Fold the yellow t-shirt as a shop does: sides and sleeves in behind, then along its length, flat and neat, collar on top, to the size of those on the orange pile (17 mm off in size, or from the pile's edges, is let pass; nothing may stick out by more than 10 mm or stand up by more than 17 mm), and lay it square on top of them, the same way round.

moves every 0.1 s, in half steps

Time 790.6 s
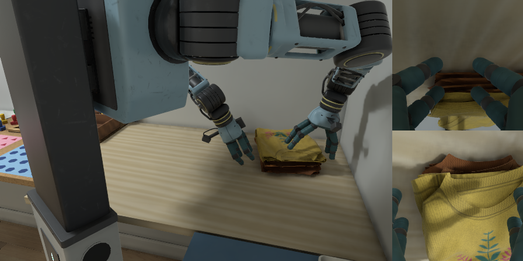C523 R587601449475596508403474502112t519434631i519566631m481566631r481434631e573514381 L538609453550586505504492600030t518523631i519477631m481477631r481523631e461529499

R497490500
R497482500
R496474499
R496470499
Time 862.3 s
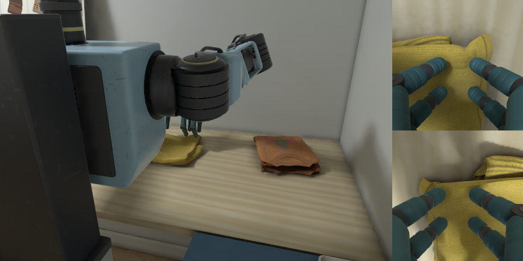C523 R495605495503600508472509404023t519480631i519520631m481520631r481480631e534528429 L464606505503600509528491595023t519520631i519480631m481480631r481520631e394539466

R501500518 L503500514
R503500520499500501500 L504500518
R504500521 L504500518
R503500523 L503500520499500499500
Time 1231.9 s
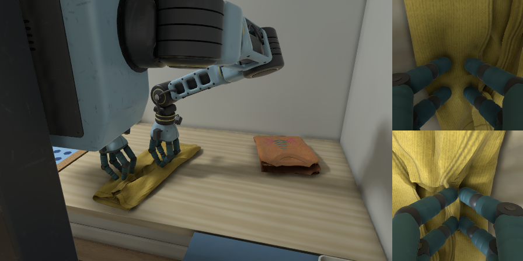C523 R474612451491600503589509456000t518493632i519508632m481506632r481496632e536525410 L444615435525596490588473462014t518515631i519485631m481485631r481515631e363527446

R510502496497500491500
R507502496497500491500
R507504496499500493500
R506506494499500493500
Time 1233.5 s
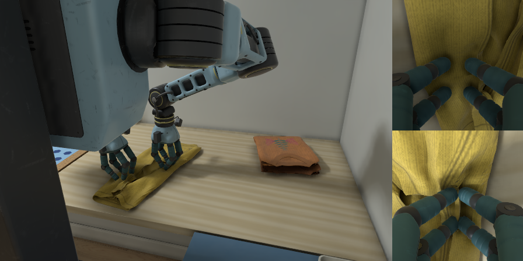C523 R476614450500600500590500456000t518493632i519509632m481506632r481495632e533525412 L444615435525596490588473462014t518515631i519485631m481485631r481515631e363527446

R500504497t500523485i500466475m500469476r500531475
Rt500503495i500490492m500492493r500507493
R499502499t500489499i500509498m500511499r500487499
R497502500t500487500i500513500m500515500r500484500 Li500499500
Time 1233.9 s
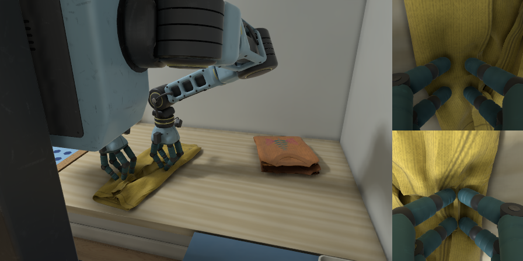C523 R476615450500600500590500456002t518491630i519508630m481509630r481492630e533525412 L444615435525596490588473462014t518515631i519485631m481485631r481515631e363527446

R496500501t500487501i500515501m500515500r500484500
R494500500t500494501i500507501m500508501r500492501
Rt500499500m500502500r500498500
R496500499i500499500r500501500
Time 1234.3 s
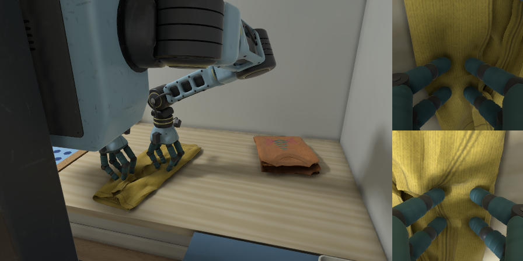C523 R475615450500600500590500456025t518479631i519520631m481521631r481479631e532526412 L444615435525596490588473462014t518515631i519485631m481485631r481515631e363527446

Rt500505499i500492498m500492498r500508498
R497498500t500509497i500486496m500487496r500514496
R497498500i500487496m500487496r500513496
Rt500504499i500494498m500494498r500506498
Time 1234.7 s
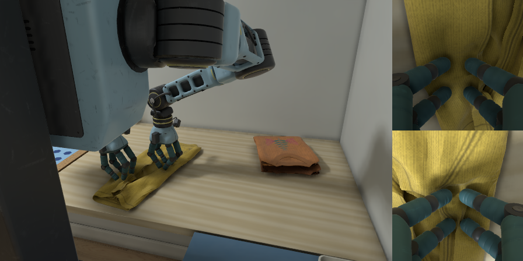C523 R475615450500600500590500456005t518488628i519508628m481509627r481491628e532526412 L444615435525596490588473462014t518515631i519485631m481485631r481515631e363527446

Ri500500501m500500501r500500501
Rt500499502i500503502m500503502r500497502
Ri500504502m500504502r500497502
Rt500499501r500497501
Ri500502501m500502501r500498501
hold
Ri500501501m500501501r500499501
R500498497t500499501i500501501m500501501r500499501 L500498500t500505500i500494501m500495501r500505500
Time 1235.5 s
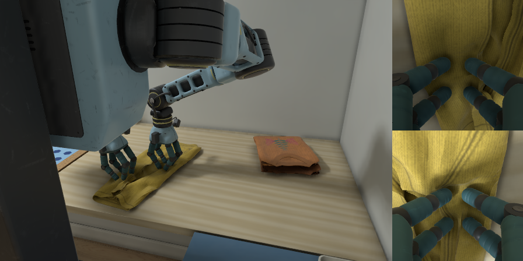C523 R475615450500600500590500456010t518487630i519512630m481513630r481487630e532526412 L444615435525596490588473462014t518515631i519485631m481485631r481515631e363527446

R500490492m500501501 L497486500i500493501
R500480486 L496472501i500493500m500495500
R502470482t500501500 L494464500
R503464483t500494500i500507500m500506500r500493500 L494464500500498500500i500500499
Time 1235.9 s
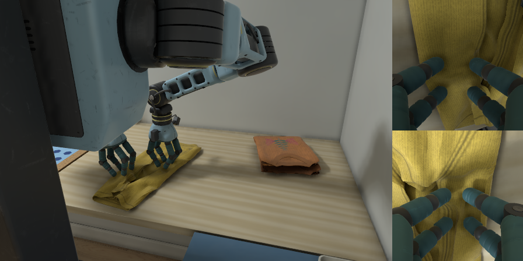C523 R475611448500600500590500456011t518486631i519513631m481514631r481486631e533524412 L444611436526596490588473462026t518520631i519478631m481480631r481519631e361525446

R503466483 L492470500499492501500i500502500r500501500
R506468483500504500500 L490476501497486503500
R507472482499510501500 L487480501497482506500
R509474477500516503500 L487482501497480506500
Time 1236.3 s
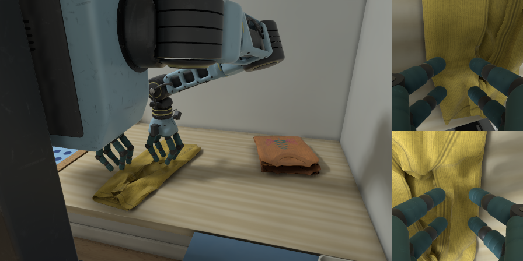C523 R475606446500600500588501453024t518480631i519520631m481520631r481480631e537521411 L442606436524597491592474470024t518520631i519480631m481480631r481520631e358523445

R513478473500520503500 L484482501496476507500
R517478469501522504500 L483480500496474507500
R522480468499526504500 L480480500496472507500
R524482465500528506500 L476482501497470508500
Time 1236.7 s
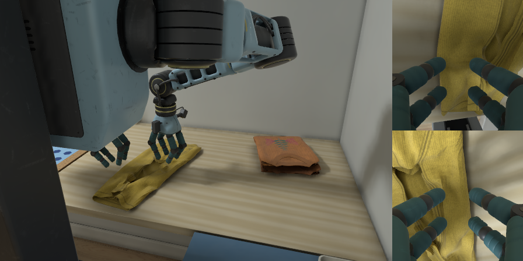C523 R478602441497600501581503441024t518480631i519520631m481520631r481480631e542520407 L439603437522597492596477485024t518520631i519480631m481480631r481520631e356522444

R527484462499530504500 L476484501496468510500
R529484458500532506500e540488466 L473486501496466510500
R529486458500532506500 L473488501494464508500
R527490456501534504500 L472490503494462508500e485488493
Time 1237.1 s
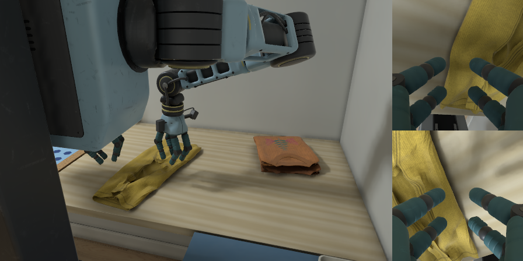C523 R483600435494600502570505428024t518480631i519520631m481520631r481480631e549518401 L434601437519598494598482503024t518520631i519480631m481480631r481520631e352521443

R523492458499536501500 L472492503496460510500
R523496458497536500500 L470492501497460511500
R522496459496536499500 L473494501498460510500
R520496461497536497500 L472494503500460508500
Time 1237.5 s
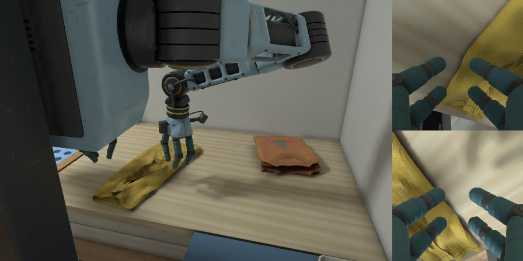C523 R487599427494600503550505414024t518480631i519520631m481520631r481480631e554518395 L429600438514599496595488530024t518520631i519480631m481480631r481520631e350519441

R520496461497536497500 L473494501500460508500
R517496461497536497500 L473494501500460508500
R516498462497534497500 L475496500500460508500
R515498463497534497500 L476498501500462508500
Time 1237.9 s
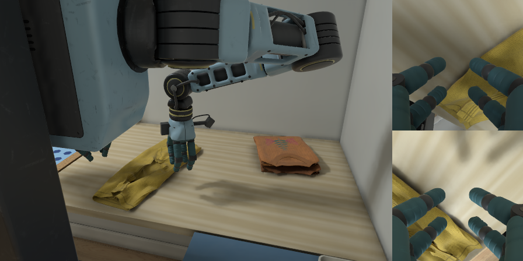C523 R490599421496600503531504405024t518480631i519520631m481520631r481480631e558518391 L424599439510600499585492552024t518520631i519480631m481480631r481520631e347519439

R514498466497532497500 L476498501499464507500
R514498469497530497500 L479496501499468507500
R512498472497528497500 L479496501499470507500
R510498473497526497500 L483498500500472506500
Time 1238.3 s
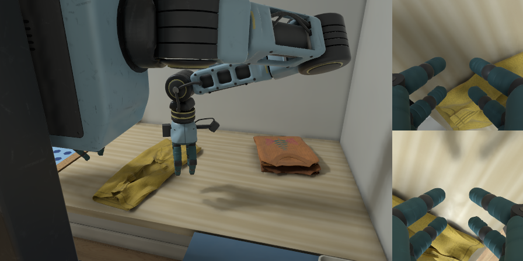C523 R492598416498600502513502401024t518480631i519520631m481520631r481480631e560519387 L420599439506600499574496568024t518520631i519480631m481480631r481520631e345519438

R507498476499524499500 L483498500500474506500
R507498479499522499500e509496489 L484498501500476506500
R506500480499518499500 L486498500500478506500
R506500483499516499500 L487498501500480506500e501496501
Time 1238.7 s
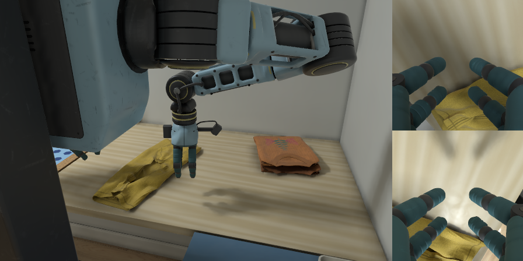C523 R494598412499600501500501400024t518480631i519520631m481520631r481480631e561519385 L418598440503600500563498578024t518520631i519480631m481480631r481520631e344520437

R504500484499516499500 L489500500501482504500e501494501
R504498484499516499500 L489500500500482503500
R504498484499514499500 L490500498500484503500
R503498486499512499500 L492498497500486503500
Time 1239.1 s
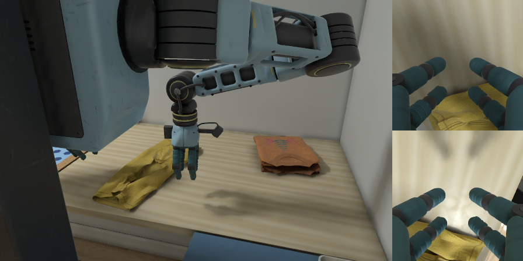C523 R494598410500600500492500400024t518480631i519520631m481520631r481480631e562519383 L416598440501600500556499583024t518520631i519480631m481480631r481520631e343519437

R502500490 L496498499
R500500494500504500500
L499500499
hold
hold
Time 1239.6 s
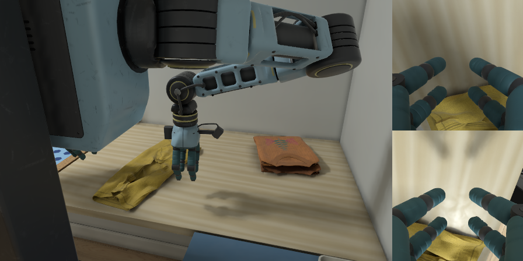C523 R495598409500600500488500401024t518480631i519520631m481520631r481480631e562519382 L415598440500600500553500585024t518520631i519480631m481480631r481520631e343519437

hold
R493500496500502500500 L503500492500498500500
R486500494500504500500 L506500486500496500500
R477500491500506500500 L510500479500494500500
R473500490500508500500 L510500476500494500500
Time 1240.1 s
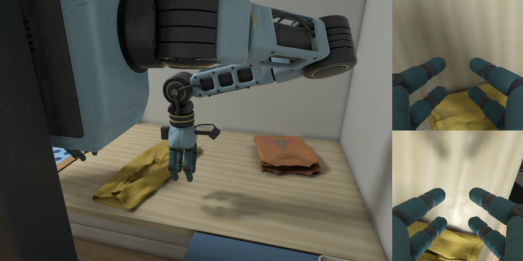C523 R492598408500600500486500401024t518480631i519520631m481520631r481480631e561520384 L416599438500600500551500586024t518520631i519480631m481480631r481520631e344519437

R470500490500508500500 L514500472500494500500
R466500488500510500500 L516500470500494500500
R462500487500512500500 L519500465500492500500
R456502487500512500500 L522502462500490500500
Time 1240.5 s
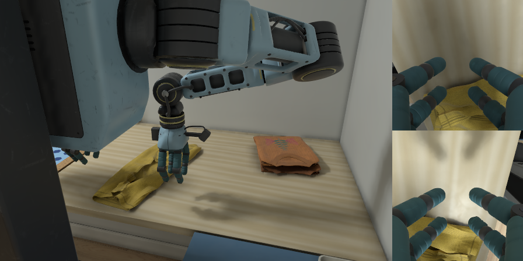C523 R486598407500600500480500402024t518480631i519520631m481520631r481480631e558522389 L419599433500600500547500588024t518520631i519480631m481480631r481520631e346521439

R453502487500514500500 L524502456500490500500
R449504485501516501500 L527504456500490500500
R448504487501516501500 L529504455499488499500
R446506488501516501500e456522541 L530506456500488500500
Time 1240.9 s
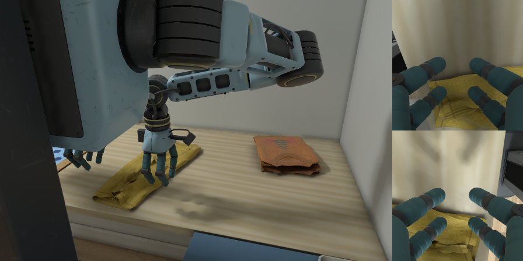C523 R479599405500600500472500404024t518480631i519520631m481520631r481480631e552527395 L423599426500600500542500591024t518520631i519480631m481480631r481520631e351524442

R446506488500516500500 L532506458500488500500
R448508490500514500500 L533508459500492500500
R452510491 L531510464
R455514494 L529514466499498499500e541518513
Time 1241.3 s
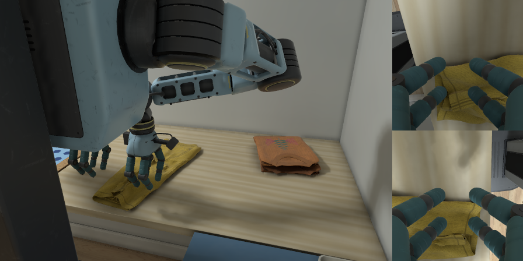C523 R469601403501600500464500407024t518480631i519520631m481520631r481480631e544531402 L429601419499600500536500593024t518520631i519480631m481480631r481520631e359529444

R460516494 L524516471
R465516495 L523516475
R469516497 L520516478
R475514497 L519514479
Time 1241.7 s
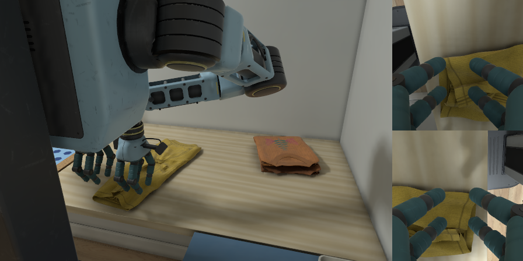C523 R462604403500600500464500407024t518480631i519520631m481520631r481480631e538534406 L433604415500600500536500593024t518520631i519480631m481480631r481520631e365532446

R479514498 L516512485
R482512498 L514510486
hold
L503504494
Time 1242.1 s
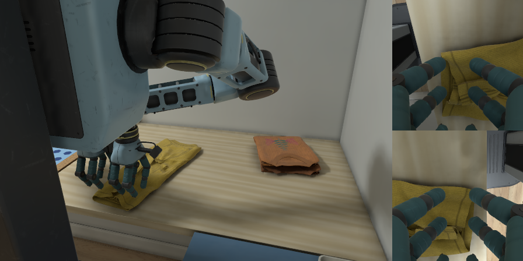C523 R460606403500600500464500407024t518480631i519520631m481520631r481480631e534537407 L435606413500600500536500593024t518520631i519480631m481480631r481520631e369534446

hold
hold
hold
R499502499 L500502500
R497506500 L500506500
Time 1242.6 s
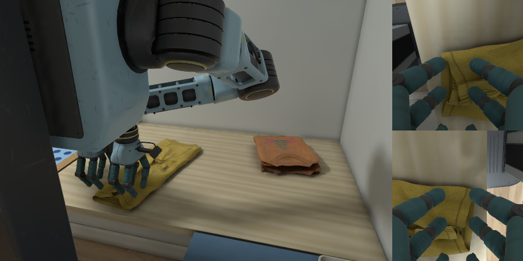C523 R460606403500600500464500407024t518480631i519520631m481520631r481480631e534537407 L435606413500600500536500593024t518520631i519480631m481480631r481520631e369534446

R497510500 L499510501
R496514501 L496512501
R496516501 L496516501
R497520503 L496518501
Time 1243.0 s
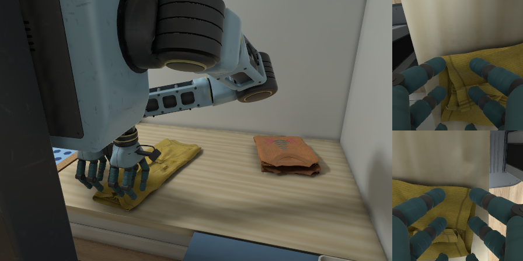C523 R459608404500600500464500407024t518480631i519520631m481520631r481480631e533538407 L435608413500600500536500593024t518520631i519480631m481480631r481520631e368535445

R499522501 L496522501
R497524500 L496524501
R499524499 L499524501
R499522499 L500522500
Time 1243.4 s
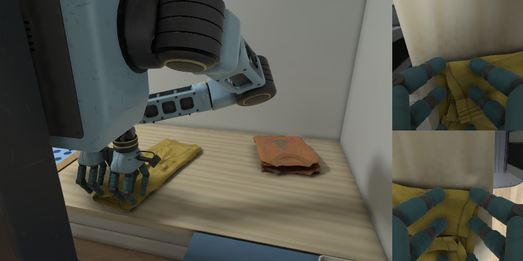C523 R458612404500600500464500407024t518480631i519520631m481520631r481480631e533540406 L434613414500600500536500593024t518520631i519480631m481480631r481520631e368536445

R500520500 L501518499
R499516499 L500516497
R500514497 L500514497
R500510497t500505500i500496500m500496500r500504500 L500510497t500495500i500505500m500504500r500495500
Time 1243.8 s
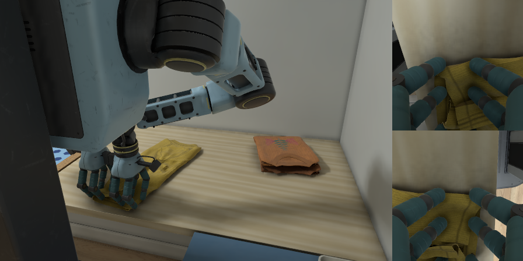C523 R458616404500600500464500407024t518480631i519520631m481520631r481480631e532541406 L434616414500600500536500593024t518520631i519480631m481480631r481520631e368538444

R501506501 L500506500
R503502503t500505500i500496500m500496500r500504500 L501502501t500495500i500505500m500504500r500495500
R503500506t500505500i500496500m500496500r500505500 L501502504t500495500i500505500m500504500r500495500
R503500506t500505500i500496500m500496500 L503502506t500495500i500505500m500504500r500495500
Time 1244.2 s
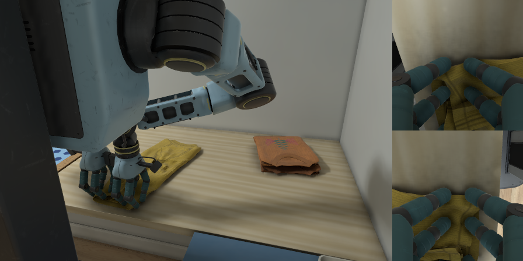C523 R459616405500600500464500407012t518487631i519515631m481515631r481485631e532541406 L434616415500600500536500593011t518513631i519486631m481485631r481515631e368538444

R503500506t500505500i500496500m500496500r500504500 L503502506t500495500i500505500m500504500r500495500
R501500504t500505500i500496500m500496500r500505500 L501500504t500495500i500505500m500505500r500495500
R501500504t500505500i500496500m500496500 L501500504t500494500i500505500m500505500r500495500
Rt500505500i500496500m500495500r500504500 Lt500494500i500505500m500505500r500495500
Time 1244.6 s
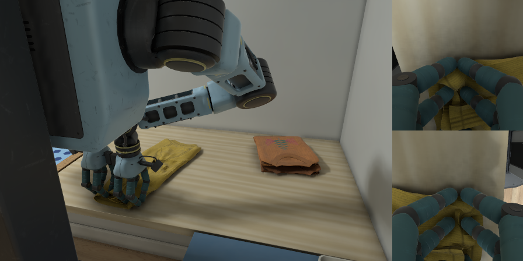C523 R459616406500600500464500407001t518493631i519510631m481511631r481489631e532541406 L435616416500600500536500593000t518506631i519492631m481489631r481510631e368538444

R501500501t500505500i500496500m500495500r500505500 L501502501t500494500i500505500m500505500r500495500
R501498501t500505500i500496500m500495500r500505500 L501502501t500494500i500506500m500506500r500495500
Rt500505500i500495500m500495500r500505500 Li500507499m500506500r500494500
Ri500494500m500494500r500506500 Li500508498m500508499r500499499
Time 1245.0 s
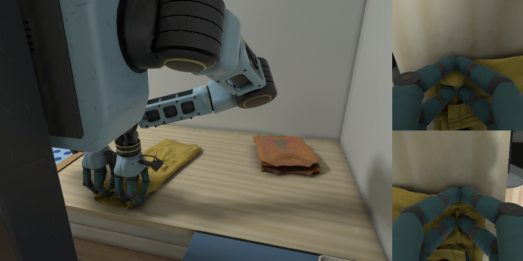C523 R459616406500600500464500407000t518496633i519509633m481509633r481492632e533541406 L435616416500600500536500593000t518504633i519492633m481491633r481508632e368538444

Ri500493499m500493499r500507499 Lt501495498i500507497m500505498r500497499
Ri500491499m500497499r500508499 Lt501484491i500524487m500522488r500480489
Rt500510495i500487494m500487494r500513494 Lt500474483i500538473m500535475r500465476
Rt500521487i500471481m500470481r500530481 Lt500468476i500545460m500543463r500457464
Rt500530479i500459466m500457466r500541466
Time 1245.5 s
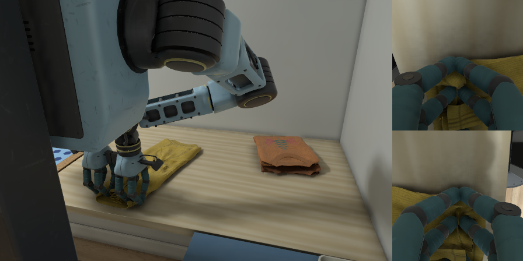C523 R459616407500600500464500407000t518497633i519507633m481509633r481493633e533540406 L435616416500600500536500593000t518502632i519493633m481492632r481508631e368538444

R500502497t500531476i500456461m500454461r500544461
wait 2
R500498497t500530478e499492504 L499498499
R500494497 L499494499
R500490500 L500490500
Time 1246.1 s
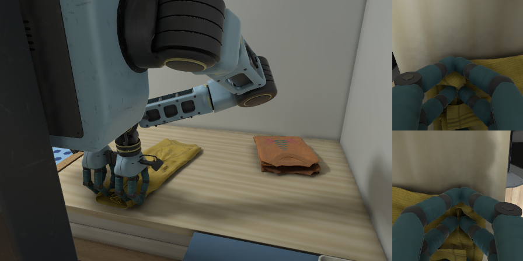C523 R459616406500600500464500407000t518499631i519507633m481509633r481493633e533540406 L435616416500600500536500593000t518502631i519493633m481492632r481508631e368537444

R500484500 L500484500
R501478501 L501478501
R503472503 L503472503
R503470506 L503470503
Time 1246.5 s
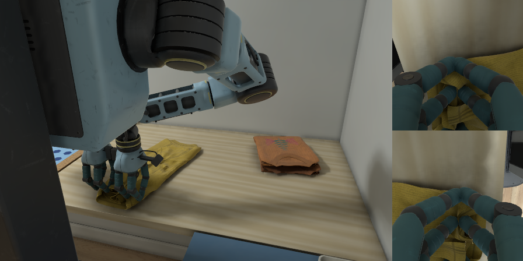C523 R459613407500600500464500407000t518499631i519507633m481509633r481493633e533538407 L435613417500600500536500593000t518502631i519493633m481492632r481508631e368536445

R503468506 L503468506
R504468507 L504468507e501478510
R504470507 L504470507
R503480506 L503480506
